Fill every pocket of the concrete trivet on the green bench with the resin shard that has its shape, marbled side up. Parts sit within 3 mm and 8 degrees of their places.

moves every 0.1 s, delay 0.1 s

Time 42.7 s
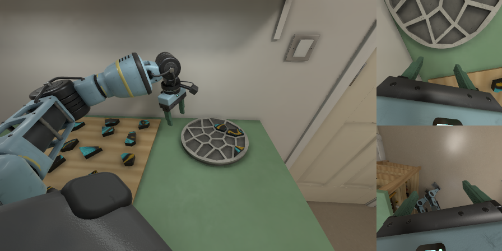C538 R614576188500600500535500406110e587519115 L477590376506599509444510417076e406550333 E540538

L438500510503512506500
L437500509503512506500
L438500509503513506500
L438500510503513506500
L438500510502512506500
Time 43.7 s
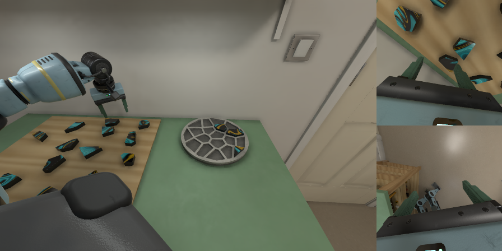C538 R614576188500600500535500406110e587519116 L412592385491598518413501451076e376546310 E540538

L486514502e495502496
L494513501500501501500
L498509500
L500505500
hold
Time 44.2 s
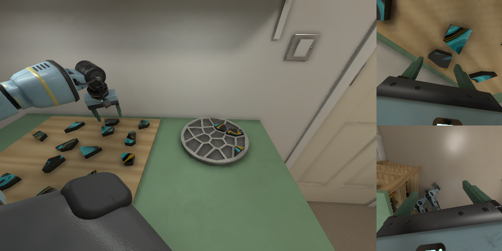C538 R614576188500600500535500406110e587519115 L406598386490598518411499455076e375546309 E540538

hold
hold
L500503500500499500500
L501506500500498500500
L501508500
L501508500
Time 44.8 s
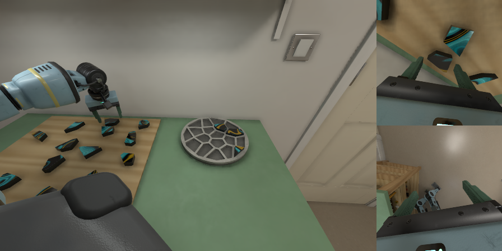C538 R614576188500600500535500406110e587519115 L407600386489598518412499453076e375546309 E540538

L500506500
hold
hold
L500500500500500500475
hold
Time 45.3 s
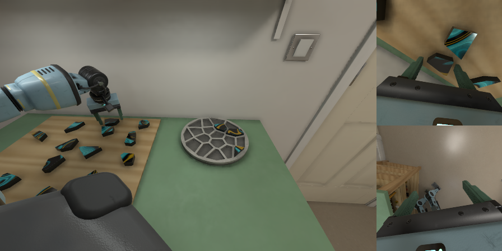C538 R614576188500600500535500406110e587519115 L407602386489598518412499453076e375546309 E540538

hold
hold
hold
hold
L500494500
L501487500
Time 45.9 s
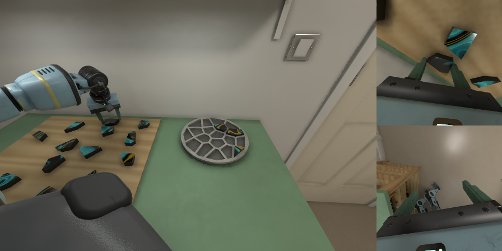C538 R614576188500600500535500406110e587519115 L407601386489598518412499453059e375546309 E540538

L504481500
L510479500
L523481500500501500500
L537485499500502500500
L550491499500502500500
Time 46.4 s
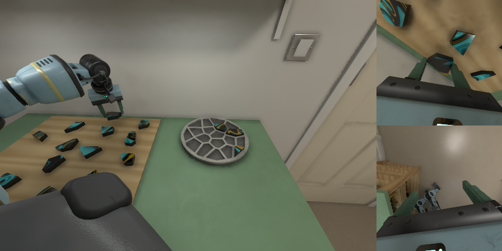C538 R614576188500600500535500406110e587519115 L417591386490598519411499454059e379546313 E540538

L558495499500503500500
L562498499500503500500
L563500499500503500500e536503528
L562500499500503500500e538499526
L562499500500503500500e543500525
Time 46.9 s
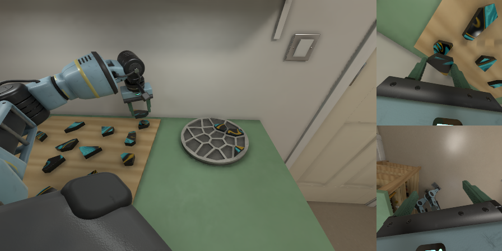C538 R614576188500600500535500406110e587519115 L451590386491598519409499459059e397548328 E540538

L562499499500503500500
L563501499500504500500
L562500500
L563499500501503500490
L563499500501504499500
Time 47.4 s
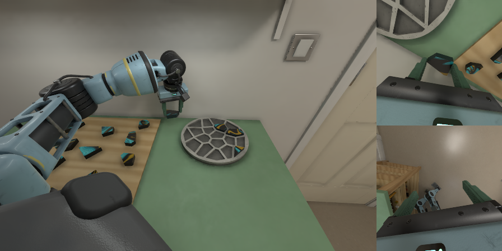C538 R614576188500600500535500406110e587519115 L486590386491598519406499465059e424549339 E540538

L563500499500503499500
L562500499500503500500
L561500500501503500500
L556501500501503500500
L548503500501503500500
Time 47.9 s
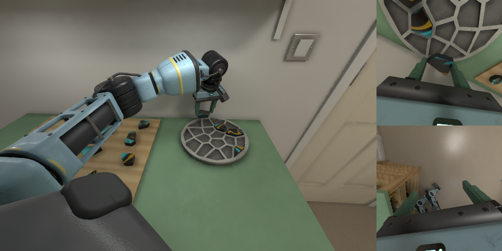C538 R614576188500600500535500406110e587519116 L519590386492598519405499470059e457548338 E540538

L536507503
L524511505501501499500
L513512504
L506510503500501500500
L502506502
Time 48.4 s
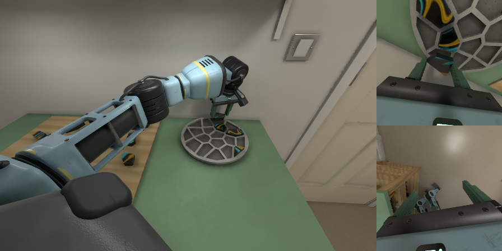C538 R614576188500600500535500406110e587519115 L532596388493598520404499472059e472549334 E540538

L501503500
hold
hold
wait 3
L499503500500499500500
L499507499
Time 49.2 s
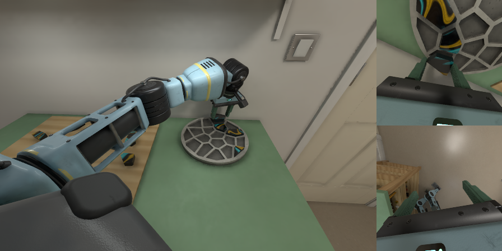C538 R614576188500600500535500406110e587519116 L532597388493598520404499472059e472549334 E540538

L500508499
L501506500
L500507500
L500507500
L500505500
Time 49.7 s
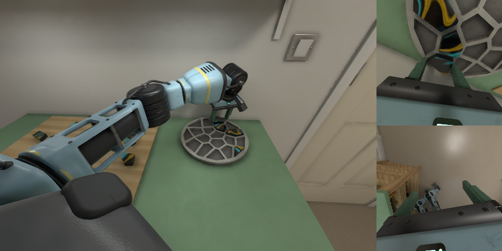C538 R614576188500600500535500406110e587519116 L532601388493598520404499472059e472551334 E540538

hold
hold
hold
L500499500500500500514
L500499500500500500507
L500500500
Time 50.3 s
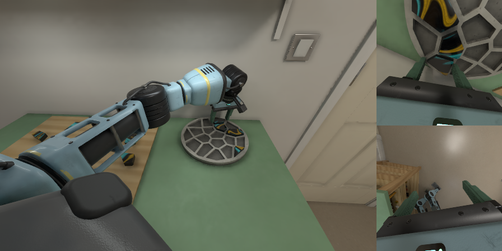C538 R614576188500600500535500406110e587519115 L532601388493598520404499472066e472551334 E540538

hold
hold
hold
L500494500
L499488500
L496483500500499500500
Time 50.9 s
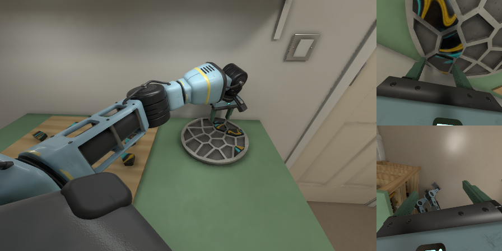C538 R614576188500600500535500406110e587519115 L532599388493598520404499472066e472550334 E540538

L490481499500498500480
L476483497499497499500
L462487494499495498500
L447492493498493498500
L438496491498493499500
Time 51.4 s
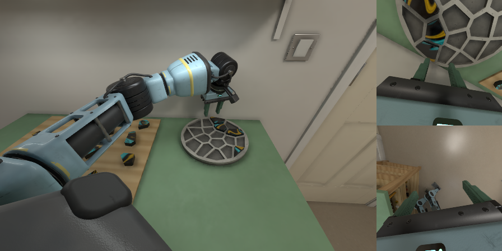C538 R614576188500600500535500406110e587519115 L516590385494598519407501464046e452549339 E540538

L434499491498492499500
L434500491497492498500
L434501490497492498500
L434501490498491498500
L435501491498491499500
